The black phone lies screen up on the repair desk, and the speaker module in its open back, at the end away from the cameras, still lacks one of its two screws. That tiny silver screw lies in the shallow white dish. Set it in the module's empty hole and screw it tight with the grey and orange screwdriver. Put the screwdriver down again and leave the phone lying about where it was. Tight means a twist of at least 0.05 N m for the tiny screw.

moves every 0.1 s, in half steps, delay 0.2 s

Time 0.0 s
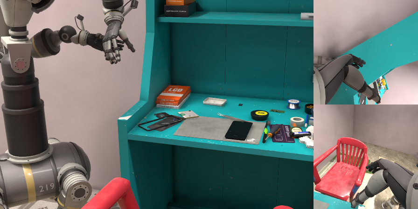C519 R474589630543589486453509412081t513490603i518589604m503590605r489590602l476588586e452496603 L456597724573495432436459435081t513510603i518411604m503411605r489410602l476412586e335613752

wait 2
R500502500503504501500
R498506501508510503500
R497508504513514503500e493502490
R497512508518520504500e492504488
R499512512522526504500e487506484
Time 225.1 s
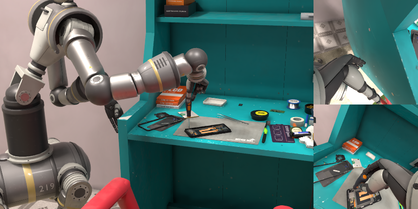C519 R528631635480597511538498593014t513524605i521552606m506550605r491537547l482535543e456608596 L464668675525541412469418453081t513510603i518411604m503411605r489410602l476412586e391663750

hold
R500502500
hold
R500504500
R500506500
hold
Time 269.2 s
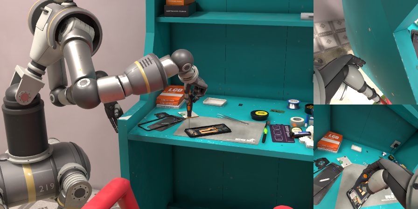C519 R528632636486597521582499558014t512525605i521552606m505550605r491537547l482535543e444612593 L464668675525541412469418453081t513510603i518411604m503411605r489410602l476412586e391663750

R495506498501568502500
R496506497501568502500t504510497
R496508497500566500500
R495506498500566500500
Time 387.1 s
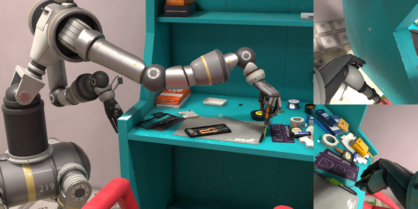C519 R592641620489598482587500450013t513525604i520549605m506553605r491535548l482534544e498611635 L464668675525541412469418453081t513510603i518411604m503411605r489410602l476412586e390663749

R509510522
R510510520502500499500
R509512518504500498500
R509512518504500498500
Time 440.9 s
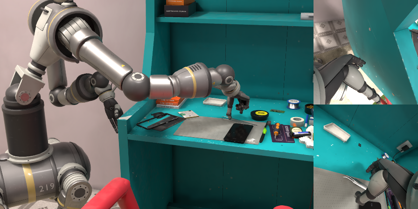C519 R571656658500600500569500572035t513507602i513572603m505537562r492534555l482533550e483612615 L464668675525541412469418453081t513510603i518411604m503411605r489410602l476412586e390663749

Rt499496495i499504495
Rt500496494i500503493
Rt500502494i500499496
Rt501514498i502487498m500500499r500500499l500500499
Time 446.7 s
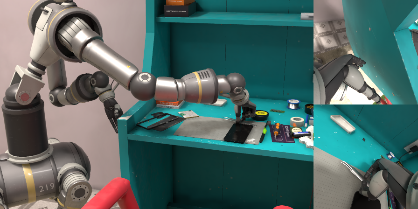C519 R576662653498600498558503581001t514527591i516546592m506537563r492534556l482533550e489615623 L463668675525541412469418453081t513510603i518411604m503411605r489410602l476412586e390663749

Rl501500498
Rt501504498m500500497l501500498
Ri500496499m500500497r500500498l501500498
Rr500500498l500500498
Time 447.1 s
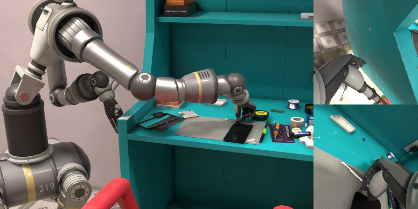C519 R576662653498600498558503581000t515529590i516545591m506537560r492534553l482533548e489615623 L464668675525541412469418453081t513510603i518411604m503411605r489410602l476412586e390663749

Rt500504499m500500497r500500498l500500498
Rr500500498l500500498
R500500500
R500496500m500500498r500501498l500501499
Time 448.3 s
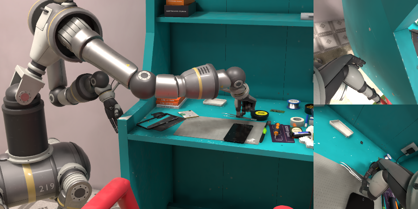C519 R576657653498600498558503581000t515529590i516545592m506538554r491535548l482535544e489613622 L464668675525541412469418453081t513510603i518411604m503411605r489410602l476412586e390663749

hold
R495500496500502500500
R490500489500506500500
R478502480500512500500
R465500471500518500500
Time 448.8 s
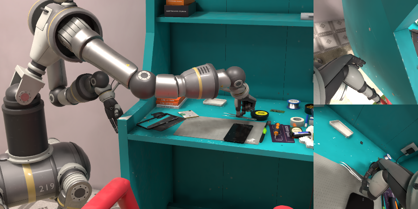C519 R575657653498600498559503581000t515529590i516545592m506538554r491535548l482535544e487613620 L464668675525541412469418453081t513510603i518411604m503411605r489410602l476412586e390663749

R456500462500524500500
R451500458502526499500e445456432
R449502457501528502500e446440433
R448500455501528502500e453418439
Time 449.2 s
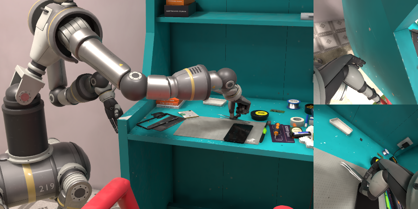C519 R569657647498600498569503573000t515529590i516545592m506538554r491535548l482535544e480610611 L464668675525541412469418453081t513510603i518411604m503411605r489410602l476412586e390663749

R449502457500528500500e467382449
R449500458500526500500e491338473
R449500461501526502500e508334503
R450502456501528502500e510362520
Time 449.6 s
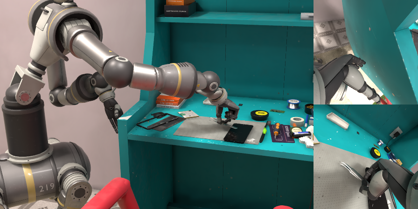C519 R558657637498600498582502557000t515529590i516545592m506538554r491535548l482535544e470591598 L464669675525541412469417453081t513510603i518411604m503411605r489410602l476412586e390663749

R449502454500530500500e515384533
R449500452500530500500e535380563
R452500459500526500500e555396586
R461504468500520500500e550436576
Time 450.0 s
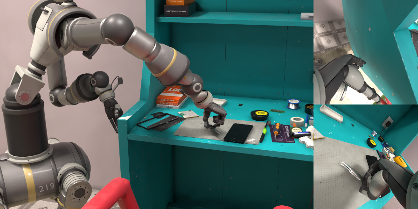C519 R546657628497600499592503538000t515529590i516545592m506538554r491535548l482535544e472560601 L464668675525541412469418453081t513510603i518411604m503411605r489410602l476412586e390663749

R474510475500516500500e529472544
R486514485500510500500e518500518
R493518495
R499518498
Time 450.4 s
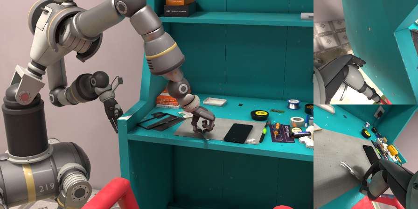C519 R537659621497600500598503522000t515529590i516545592m506538554r491535548l482535544e483545616 L464668675525541412469418453081t513510603i518411604m503411605r489410602l476412586e390663749

R500514500
R500510500
hold
hold
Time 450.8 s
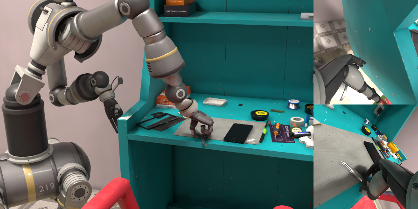C519 R537662620497600499598503521000t515529590i516544592m506538554r491535548l482535544e484547616 L464668675525541412469418453081t513510603i518411604m503411605r489410602l476412586e390663749

hold
Rt500502499i500500499m500500501r500500501l500500501
Rt500496500i499507500m500500502l501499503
Rt499492501i498513500m499500505r500500504l501498505
Rt499491501i498513500m500499504r500499504l500499503
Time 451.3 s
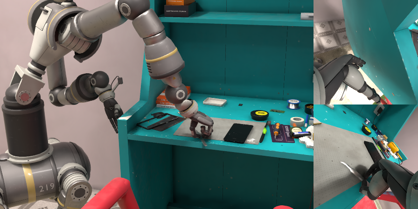C519 R537662620497600499598503522000t515529590i516545592m506538555r491535549l482535544e484547616 L464668675525541412469418453081t513510603i518411604m503411605r489410602l476412586e390663749

Rt500493501m500500503
Rt500498499i499505500m500499504l500500501
Ri499503501r500500502
Rt500501500
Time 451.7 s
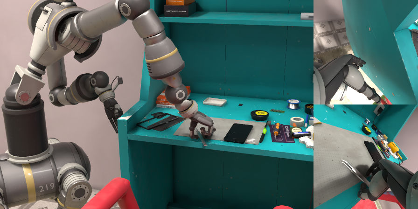C519 R537662620497600499598503522015t514520591i514558591m506537560r491534553l482534548e484547616 L464668675525541412469418453081t513510603i518411604m503411605r489410602l476412586e390663749

Ri500502501l500500501
Rr500500501
Rr500500501
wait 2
R500496500i499501501
R500490500
R500480500i500499500
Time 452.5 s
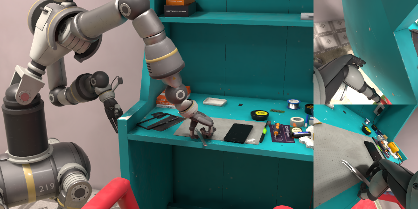C519 R537662620497600499598503522014t514521591i514559591m505536562r491534555l482533549e484547616 L464668675525541412469418453081t513510603i518411604m503411605r489410602l476412586e390663749

R500470500
R501458502i500498499
R500450500
R500456500
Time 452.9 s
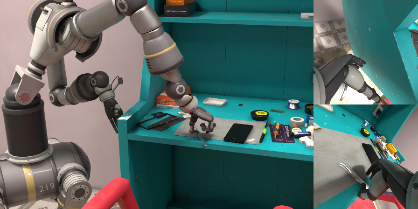C519 R537656620497600499598503521014t514521591i514559592m505536562r491534555l482533549e481542616 L464668675525541412469418453081t513510603i518411604m503411605r489410602l476412586e390663749

R500472500
R500486500
hold
R500500500
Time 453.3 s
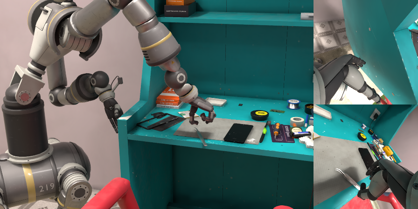C519 R537649620497600499598503521013t514521591i514558591m505536562r491534555l482533549e475538614 L464668675525541412469418453081t513510603i518411604m503411605r489410602l476412586e390663749

hold
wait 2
R497500495502500495500
R494498488504500487500
R489496479507498474500
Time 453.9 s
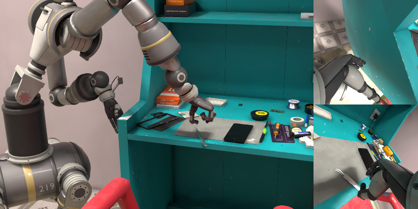C519 R537649620497600499598503521013t514521591i514558591m505536562r491534555l482533549e475538614 L464668675525541412469418453081t513510603i518411604m503411605r489410602l476412586e390663749

R484494470509496466500
R481494463511496461500
R480496461511494456500
R480496461511494456500
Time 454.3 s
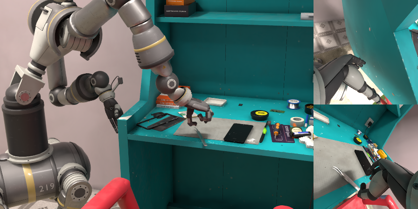C519 R535648616515599504596485523013t514521591i514558591m505536562r491534555l482533549e473539612 L464668675525541412469418453081t513510603i518411604m503411605r489410602l476412586e390663749

R482498460511496456500
R483500462514494457500
R483504466515492459500
R486512473517490460500
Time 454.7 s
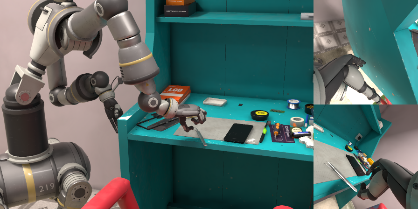C519 R531646607549586515583449523013t514521591i514558591m505536562r491534555l482533549e467550601 L464668675525541412469418453081t513510603i518411604m503411605r489410602l476412586e390663749

R490518480521486462500
R493526486522484464500
R495528487525484465500
R495530489525482465500
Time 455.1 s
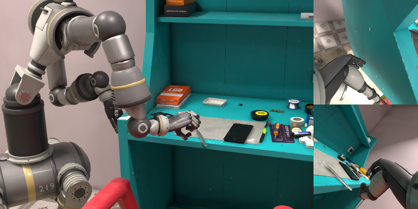C519 R529648602567569528565427522013t514521591i514558591m505536562r491534555l482533549e466563596 L464668675525541412469418453081t513510603i518411604m503411605r489410602l476412586e390663749

R495530489525482465500
R497530490524484468500
R498526492521486471500
R499520494514488479500
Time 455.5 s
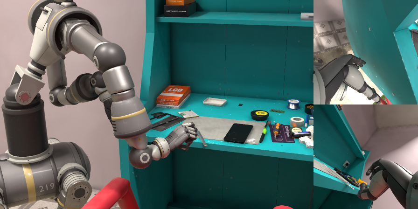C519 R528653600577542549541410514013t514521591i514558591m505536562r491534555l482533549e465586594 L464668675525541412469418453081t513510603i518411604m503411605r489410602l476412586e390663749

R498512496509492486500
R498504496505498493500
R499502498
hold
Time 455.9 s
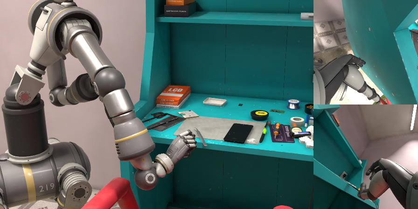C519 R527657599577522560524403505013t514521591i514558591m505536562r491534555l482533549e463605598 L464668675525541412469418453081t513510603i518411604m503411605r489410602l476412586e390663749

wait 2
Rt500498503i499503505
Rt500490510i498513512
Rt499478513i498524513
Rt501473510i500524508
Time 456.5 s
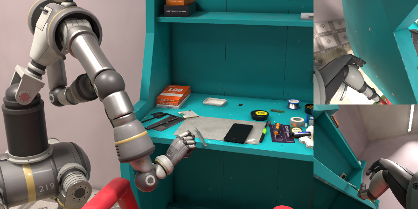C519 R527657599577522560524403505014t514521591i514558592m505536562r491534555l482533549e463606598 L464668675525541412469418453081t513510603i518411604m503411605r489410602l476412586e390663749

Rt500478504i501518501
Rt499488499
Rt498495499
hold
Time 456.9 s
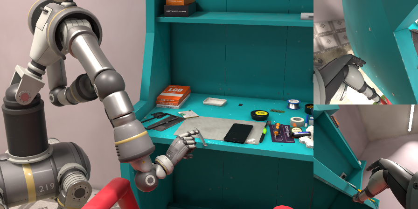C519 R527658599577522560524403505054t514494605i512586605m505536562r491534555l482533549e463605598 L464668675525541412469418453081t513510603i518411604m503411605r489410602l476412586e390663749

Rt500502501i500498501
R503500501t500502501
R505502504t500505501
R505504506t500504501i500496501
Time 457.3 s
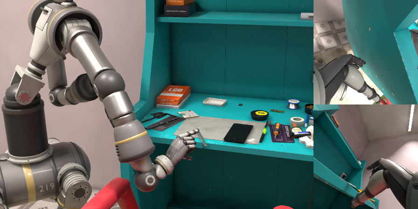C519 R527657599577522560524403505059t513491604i513587604m505536562r491534555l482533549e463605598 L464668675525541412469418453081t513510603i518411604m503411605r489410602l476412586e390663749

R506504508499502498500t500510502i500488502m500500499
R506504508501502497500t500501500i500498500m500501500
R506504508501502497500t500503500i500498500
R506504508t500501499i500499499m500500501
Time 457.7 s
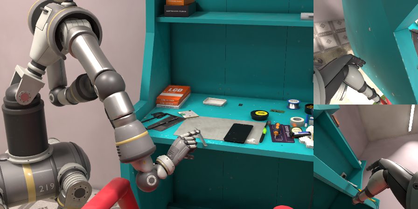C519 R529658600578522559523403505051t513496605i513582606m505536562r491534555l482533549e463606598 L464668675525541412469418453081t513510603i518411604m503411605r489410602l476412586e390663749

R506504508500502500500t500504500
R506504508500502500500i500496500
R506504508501502497500t500505500i500496500
R506504508501502497500t500507500i500495500
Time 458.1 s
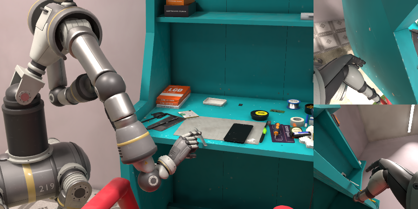C519 R530659602579520558522403504044t513500605i513577605m505537563r491534555l482533549e464607599 L464668675525541412469418453081t513510603i518411604m503411605r489410602l476412586e390663749

R506504508t500509500
R506504508500502500500i500496500
R506504508t500502500i500495500
R508502507t500501500
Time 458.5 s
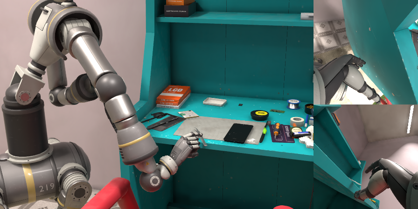C519 R532660604580519557521402504034t513508605i513572605m505537563r491534555l482533549e464609599 L464668675525541412469418453081t513510603i518411604m503411605r489410602l476412586e390663749

R508502507t500502500i500495500
R507502505i500495500
R507502505t500503500i500495500
R509502504t500504500i500495500
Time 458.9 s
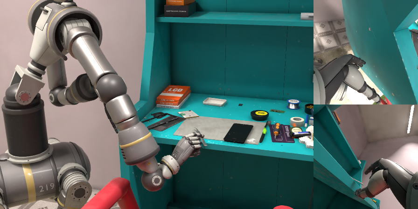C519 R533661605580519557521402503029t513510605i513567606m505537563r491534555l482533549e464609600 L464668675525541412469418453081t513510603i518411604m503411605r489410602l476412586e390663749

R509502504t500505500i500495500
R508502507i500495500
R508502507t500505500
R506502504t500504499
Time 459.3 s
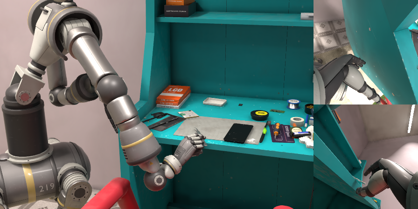C519 R535661606580519557521402504023t513514605i513562606m505536563r491534555l482533549e465610600 L464668675525541412469418453081t513510603i518411604m503411605r489410602l476412586e390663749

R504500503t500515496i501486496m500500498r500500499
Rt499502500i499499500m500500499r500500501
Rt500504499i500495499r500499500
Rt500496502i499507502m500500501r500500501
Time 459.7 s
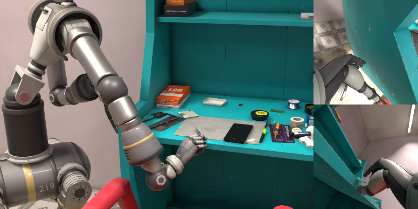C519 R536661607580519557521402503008t513524603i513552604m505536562r491534555l482533549e465611601 L464668675525541412469418453081t513510603i518411604m503411605r489410602l476412586e390663749

hold
hold
R503500501t500499500
R504500503
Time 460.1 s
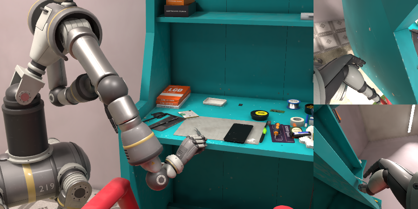C519 R536661607580519557521402503012t513522605i513556605m505536562r491534556l482533549e465610601 L464668675525541412469418453081t513510603i518411604m503411605r489410602l476412586e390663749

R504500503
hold
hold
hold
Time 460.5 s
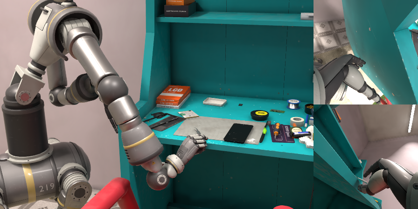C519 R537661608580519557521402503013t513521605i513558606m505536562r491534556l482533549e465611601 L464668675525541412469418453081t513510603i518411604m503411605r489410602l476412586e390663749

Rt500504500i500495500
Rt500506500i500494500
Ri501493500
Rt500505500i501493500
Rt500505500i501493500
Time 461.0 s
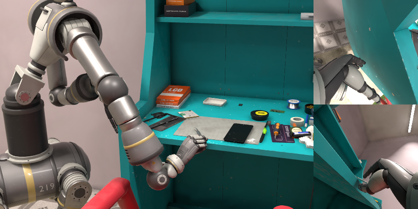C519 R537661608580519557521402503007t513525605i513554606m505536562r491534556l482533549e465611601 L464668675525541412469418453081t513510603i518411604m503411605r489410602l476412586e390663749

Rt500505500i501493500
Rt500505500i501493499
Rt500505500
Rt500505500i500497499
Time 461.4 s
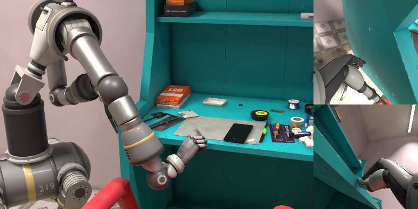C519 R537661608580519557521402503000t513531605i514546606m505536562r491534556l482533550e465611601 L464668675525541412469418453081t513510603i518411604m503411605r489410602l476412586e390663749

Rt500504498i500495498
Rt501512495i502486495m500500498r500500498l501500499
Rt502519491i504478490m500500497l501500498
Rt502521490i504477488r500500497
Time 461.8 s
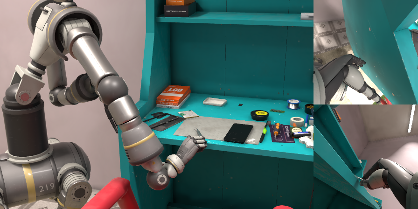C519 R537661608580519557521402503000t513533605i514543605m505536562r491534556l482533549e465611601 L464668675525541412469418453081t513510603i518411604m503411605r489410602l476412586e390663749

R500498500t502523490m500500497l501500498
R500494500i504479489m500500497r500500498l500500498
R500486500r500500498
R500478500m500500497r500500498l500500498
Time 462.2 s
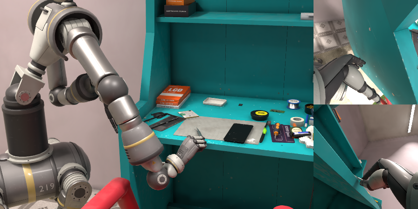C519 R537660608580519557521402503000t513534604i515541605m505537558r492534553l482533547e465610601 L464668675525541412469418453081t513510603i518411604m503411605r489410602l476412586e390663749

R500474500497498504500
R502476504495496507500i504478488m500500497r500500498l500501498
R504478507492492515500
R506482508487488522500
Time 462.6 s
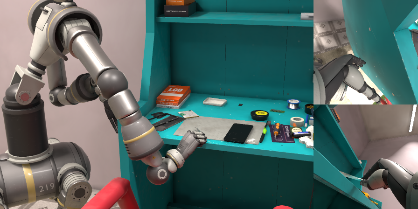C519 R537656608579521557523403505000t512534604i514542605m505537556r492534551l482533545e465605599 L464668675525541412469418453081t513510603i518411604m503411605r489410602l476412586e390663749

R507484510483486529500t504521490m500501499r500501498l500501499
R506486512484486531500
R506486512484486531500
R508486512482486530500
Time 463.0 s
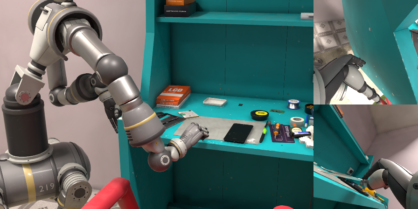C519 R538653611567543561541411518000t512534604i515542605m505537553r492534548l482535544e466590595 L464668675525541412469418453081t513510603i518411604m503411605r489410602l476412586e390663749

R510486511482486530500
R509486513482486531500m500500499r500501499l500500499
R511488517484486531500
R517490520485486528500
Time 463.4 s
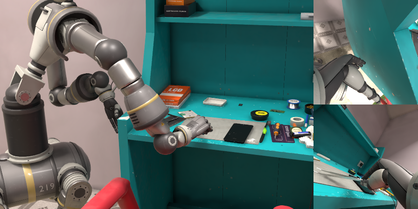C519 R539651613550562560556424532000t512534604i515542605m505538553r492535548l482535543e466581595 L464668675525541412469418453081t513510603i518411604m503411605r489410602l476412586e390663749

R525494527487488527500
R534498536486488525500
R540502543487490522500
R543504545489490522500t506521490r500501500
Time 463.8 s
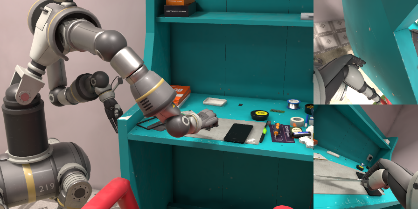C519 R543650618530577556567441546000t511535604i515541605m505537552r492535547l481535542e466574595 L464668675525541412469418453081t513510603i518411604m503411605r489410602l476412586e390663749

R543504545489490522500
R543504545488490520500
R543504545488490520500
R545504544488490520500
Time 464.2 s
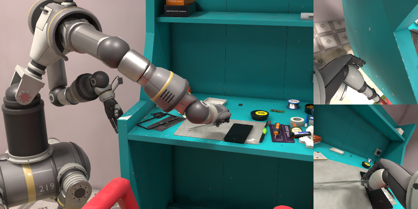C519 R552651628512585550571457556000t511535604i515541605m505537552r492536547l481535542e469579596 L464668675525541412469418453081t513510603i518411604m503411605r489410602l476412586e390663749

R545506544487490522500t508521490i504479489e535568534
R546508546487492522500
R547506548486490521500
R545506549486490521500
